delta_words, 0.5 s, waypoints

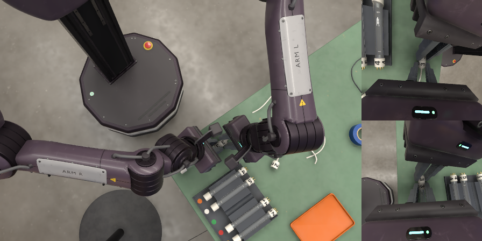R 98 765 59, 55 82 13, 54 -23 -81, 17. L 128 767 74, -33 94 4, -54 -22 81, 18. Camera 785, 0 99 17, 100 0 0

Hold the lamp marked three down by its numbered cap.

R left 7 down 1 near 6 tipaway 1 close 16 L left 6 down 1 near 4 tipnear 1 close 18
